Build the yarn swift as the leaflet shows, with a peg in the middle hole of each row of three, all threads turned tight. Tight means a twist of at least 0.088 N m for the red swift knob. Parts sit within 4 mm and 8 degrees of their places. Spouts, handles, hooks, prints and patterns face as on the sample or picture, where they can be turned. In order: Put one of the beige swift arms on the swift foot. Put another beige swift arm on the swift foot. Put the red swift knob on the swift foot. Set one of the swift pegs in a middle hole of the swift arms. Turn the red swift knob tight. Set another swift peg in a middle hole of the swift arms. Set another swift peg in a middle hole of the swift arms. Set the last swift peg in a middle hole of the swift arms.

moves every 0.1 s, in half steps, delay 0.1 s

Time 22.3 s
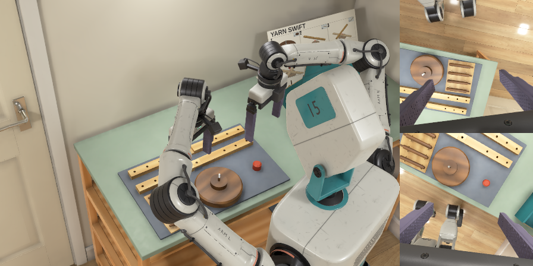C545 R553809566500600500564500577128e625754583 L499802519500600500436500423128e490747445

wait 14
B503500500
B514500500
B529500501
B541500501
B546500501
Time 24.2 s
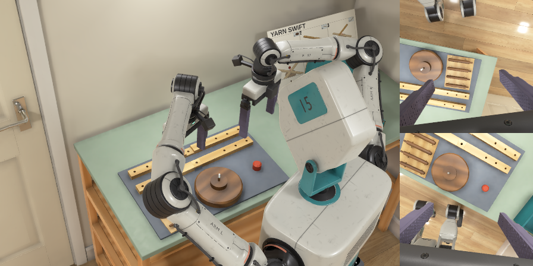C545 R546809571500600500564500577128e620754587 L493801524500600500436500423128e486747449

B542500501
B529500501
B512500500
hold
hold
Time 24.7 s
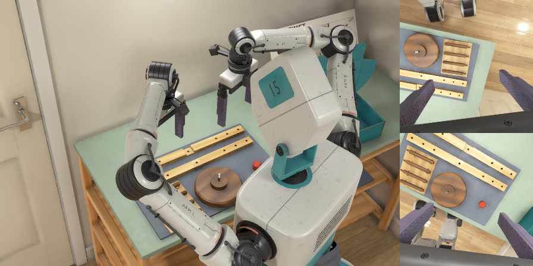C545 R533809581500600500564500577128e605754599 L480802535500600500437500423128e471747461

hold
hold
hold
hold
hold
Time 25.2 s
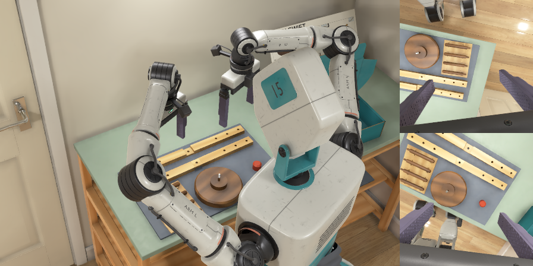C545 R534809581500600500564500577128e606754598 L481802534500600500437500423128e472747460

hold
hold
hold
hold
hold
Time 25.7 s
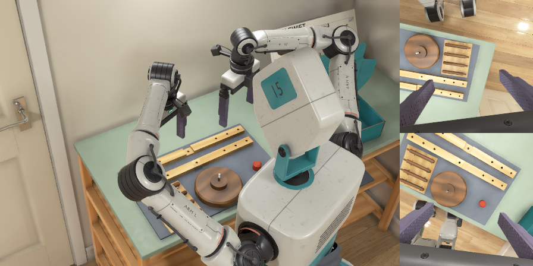C545 R534809581500600500564500577128e606754598 L481802534500600500437500423128e472747460

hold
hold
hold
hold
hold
